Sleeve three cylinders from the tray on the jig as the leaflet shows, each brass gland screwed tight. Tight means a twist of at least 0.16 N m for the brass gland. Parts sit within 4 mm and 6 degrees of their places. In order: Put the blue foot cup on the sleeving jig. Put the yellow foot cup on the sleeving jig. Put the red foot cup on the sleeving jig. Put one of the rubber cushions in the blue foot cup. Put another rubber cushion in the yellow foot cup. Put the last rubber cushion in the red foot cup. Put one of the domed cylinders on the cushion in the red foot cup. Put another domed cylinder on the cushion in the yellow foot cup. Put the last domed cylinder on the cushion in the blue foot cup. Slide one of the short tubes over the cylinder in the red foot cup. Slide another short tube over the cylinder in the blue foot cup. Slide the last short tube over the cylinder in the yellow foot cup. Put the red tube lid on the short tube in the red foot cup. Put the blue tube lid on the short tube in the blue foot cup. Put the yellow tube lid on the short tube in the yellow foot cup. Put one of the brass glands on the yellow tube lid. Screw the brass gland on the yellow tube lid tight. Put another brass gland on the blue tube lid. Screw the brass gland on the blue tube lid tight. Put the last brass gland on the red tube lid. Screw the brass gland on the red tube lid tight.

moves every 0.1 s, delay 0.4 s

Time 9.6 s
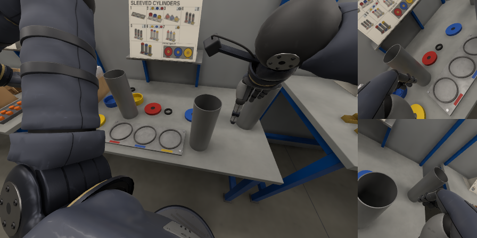C546 R544555320500600500552500585096t515488623i521606624m504606625r487607622l472604602e602512259 L392568339500600500448500415096t515512623i521394624m504394625r487393622l472396602e449496328 E531546

hold
R507498497
R519495492500501500500
R530491487500503500500
R538488484500504500500 L501499499
R543487482500504500500
R545487481500503500500e525504463
R545487481500503500500e522504461
R545487481500504500500
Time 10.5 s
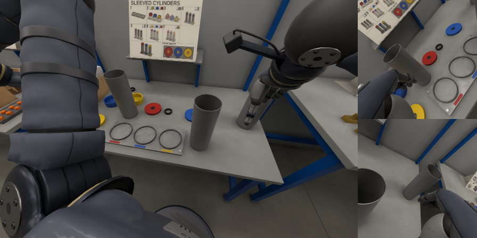C546 R556552315500600500555500583096t515488623i521606624m504606625r487607622l472604602e610513250 L392568339500600500448500415096t515512623i521394624m504394625r487393622l472396602e449497328 E531546

R545487481500504499500
R545487481500504499500
R545487481500504500500
R545487481499504500500
R545487481499504500500e507507469
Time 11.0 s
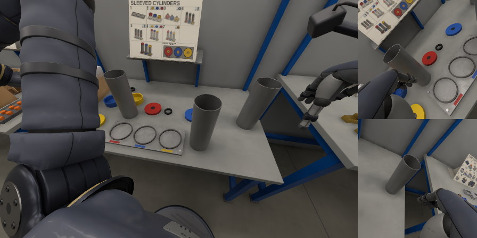C546 R579545305500600501560500580096t515488623i521606624m504606625r487607622l472604602e621516234 L392568339500600500448500414096t515512623i521394624m504394625r487393622l472396602e449497328 E531546

R545486482500504500500e505506470
R545486482500504499500e505508472
R545487481500504499500
R544488482500503500500
R542488483500503500500
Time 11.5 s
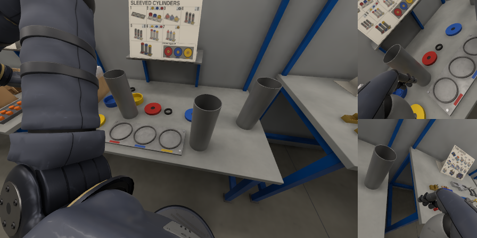C546 R607537294499600500567500575096t515488623i521606624m504606625r487607622l472604602e628522212 L392568339500600500448500415096t515512623i521394624m504394625r487393622l472396602e449496328 E531546

R537490485500503499500
R530492488500503499500
R519494492
hold
hold
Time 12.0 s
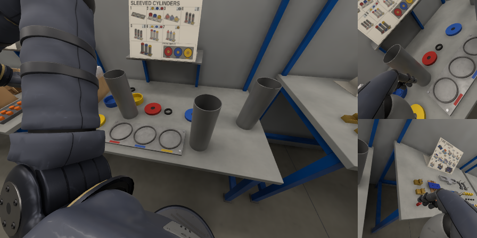C546 R630531284500600500571500570096t515488623i521606624m504606625r487607622l472604602e629527201 L392568339500600500448500415096t515512623i521394624m504394625r487393622l472396602e449497328 E531546

hold
R500500500
hold
R500496500e499493498 L500496500e500496500
R500489500e499487498 L500489500e500489500
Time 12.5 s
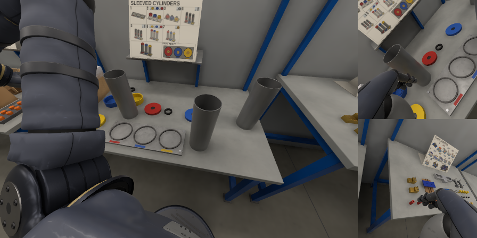C546 R635529282500600500572500569096t515488623i521606624m504606625r487607622l472604602e629527200 L392568339500600500448500414096t515512623i521394624m504394625r487393622l472396602e449497328 E531546

R499482500e500482500 L500483500e500483500
R499478499e500479501 L500478499e500479500
R500474499e499476502 L500473500e501477499
R500475500e499477502 L500474500e501478499
R500478500e500479501 L500478500e500480499
R500482500e500481500 L500482500e499481500
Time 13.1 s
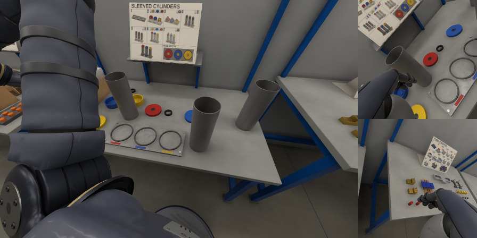C546 R635529282500600500572500569096t515488623i521606624m504606625r487607622l472604602e629527200 L393568339500600500448500414096t515512623i521394624m504394625r487393622l472396602e449496328 E531546

R500482500e500481500 L500483500e499481500
R500482500e500481500 L500482500e499481500
R500480500e500480501 L500480500e500481500
R500480500e500480501 L500480500e500481500
R500481500e500481500 L500481500e500481500
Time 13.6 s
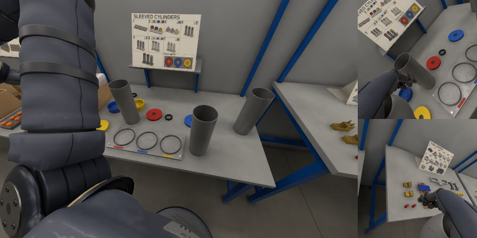C546 R635527282500600500572500569096t515488623i521606624m504606625r487607622l472604602e629526200 L393566339500600500448500415096t515512623i521394624m504394625r487393622l472396602e450496328 E531546

R500482500e500481500 L500482500e499481500
R500484500e500482499 L500484500e499481501
R500489500e501485498 L500488499e498484502
R500495500e500492498 Le499492501
L500499500
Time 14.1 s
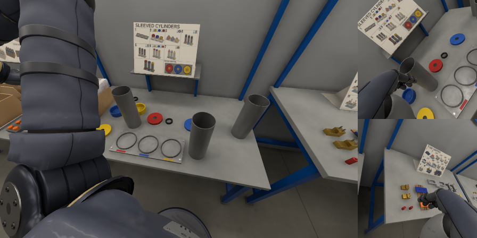C546 R635527282500600500572500569096t515488623i521606624m504606625r487607622l472604602e629525200 L393566339500600500448500415096t515512623i521394624m504394625r487393622l472396602e450495328 E531546

hold
R500499500
hold
hold
B500500503
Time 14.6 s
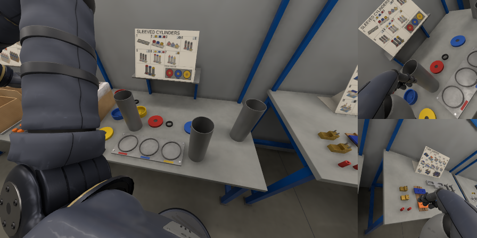C546 R635529282500600500572500569096t515488623i521606624m504606625r487607622l472604602e629527199 L393568339500600500448500414096t515512623i521394624m504394625r487393622l472396602e449496328 E531546

B500500510
B500500518
B500500525
L498500500 B500500532
R499499501 L498500499 B500500539
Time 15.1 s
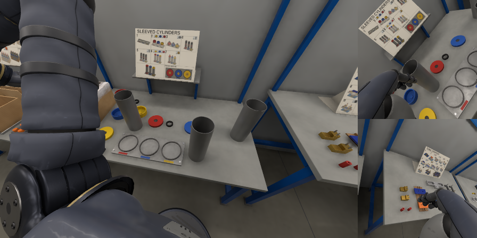C546 R635529282500600500572500569096t515488623i521606624m504606625r487607622l472604602e629527199 L393567339500600500448500415096t515512623i521394624m504394625r487393622l472396602e449496328 E531546

B500500545
B500500551
R499500500 B500500557
B500500562
R499500501 B500500566
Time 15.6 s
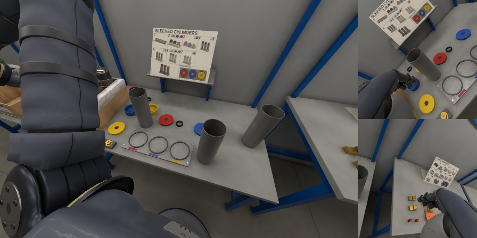C546 R635529282500600500572500569096t515488623i521606624m504606625r487607622l472604602e629526200 L392568339500600500448500415096t515512623i521394624m504394625r487393622l472396602e449496328 E531546

L499500499 B500500571
B500500574
B500500577
B500500579
B500500581
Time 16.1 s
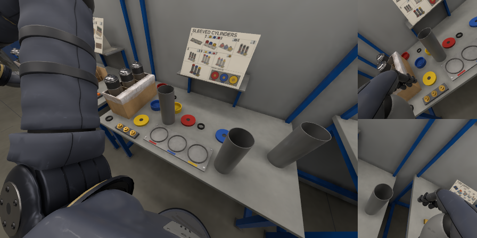C546 R635529282500600500572500569096t515488623i521606624m504606625r487607622l472604602e629526200 L392568338500600500448500415096t515512623i521394624m504394625r487393622l472396602e449496328 E531546

B500500581
B500500582
B500500581
B500500580
B500500578
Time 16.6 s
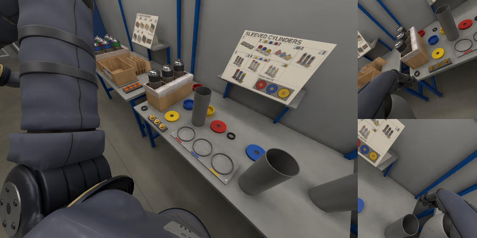C546 R635529282500600500572500569096t515488623i521606624m504606625r487607622l472604602e628526195 L392568338500600500448500414096t515512623i521394624m504394625r487393622l472396602e452496329 E531546

B500500576
B500500572
B500500568
L500500500 B500500564
B500500559
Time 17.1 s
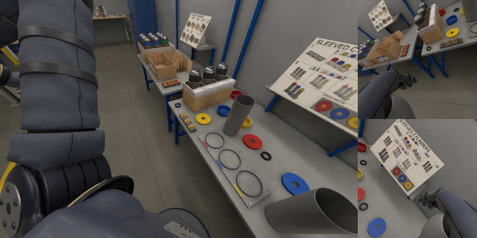C546 R635529282500600500572500569096t515488623i521606624m504606625r487607622l472604602e629526200 L392568338500600500448500414096t515512623i521394624m504394625r487393622l472396602e449496328 E531546

B500500554
B500500548
R501500499 B500500541
L501499500 B500500534
R501500498 B500500528
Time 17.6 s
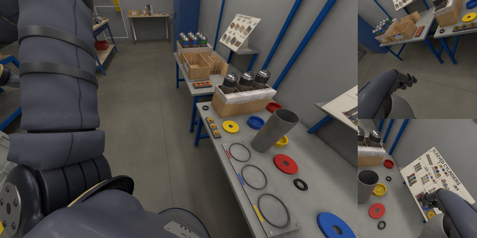C546 R635529282500600500572500569096t515488623i521606624m504606625r487607622l472604602e629526197 L392568338500600500448500414096t515512623i521394624m504394625r487393622l472396602e451496329 E531546

L501500500 B500500521
L501500500 B500500513
R500500499 B500500506
B505500501
L501500500 B514500499
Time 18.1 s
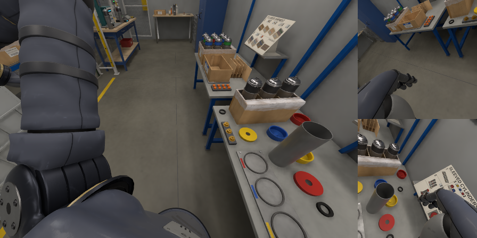C546 R635529282500600500572500569096t515488623i521606624m504606625r487607622l472604602e629526199 L392568339500600500448500414096t515512623i521394624m504394625r487393622l472396602e449496328 E531546

B525500499
R503502505 B536500499
B546500499
B554500499
B559500500
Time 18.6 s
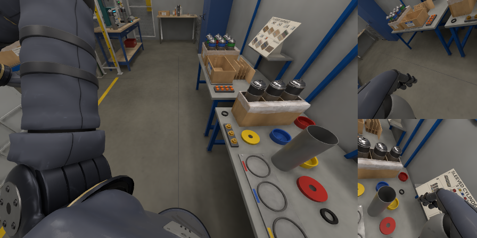C546 R635528282500600501572499569096t515488623i521606624m504606625r487607622l472604602e630527201 L393568339500600501448501414096t515512623i521394624m504394625r487393622l472396602e450496329 E531546

B562500500
B564500500
B563500499
B560500499
B554500500
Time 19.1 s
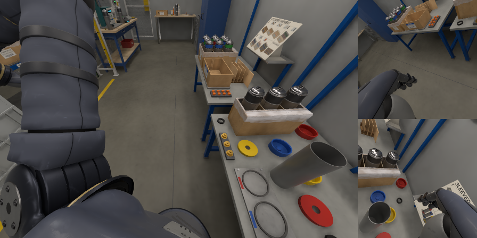C546 R635529282500600500572500569096t515488623i521606624m504606625r487607622l472604602e629527200 L393568339500600500448500414096t515512623i521394624m504394625r487393622l472396602e449496328 E531546

B547500500
B538500500
B528500500
B516500500
B506500498
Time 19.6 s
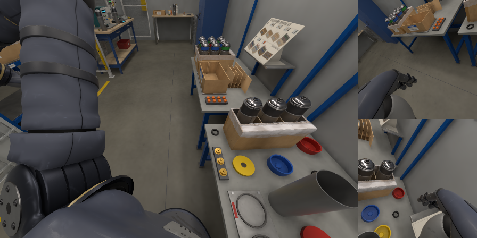C546 R635529282500600500572500569096t515488623i521606624m504606625r487607622l472604602e629526199 L392568339500600500448500415096t515512623i521394624m504394625r487393622l472396602e449496327 E531546

B500500492
B499500480
R500500498 B500500467
R503501500 L503499502 B500500456
B500500447
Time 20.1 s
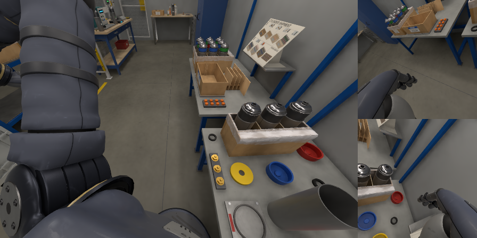C546 R635529282500600500572500569096t515488623i521606624m504606625r487607622l472604602e629526199 L393568339500600500448500415096t515512623i521394624m504394625r487393622l472396602e450496328 E531546

R501500498500501500500 B500500439
B500500433
L500500499 B500500428
B500500425
L501500501 B500500425
